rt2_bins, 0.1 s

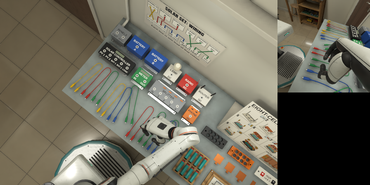R 530 -24 74, -35 -12 -93, -5 99 -11, 9, tips 24 45 154, 25 88 156, 9 62 105, -14 57 94, -30 56 84. Base. Camera 496 43 1404, 12 11 -99, 71 -70 1

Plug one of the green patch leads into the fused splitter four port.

0 128 128 120 132 131 131 236 128 128 128 128 128 128 128 128 128 128 128 128 128 128 128 128 128 128
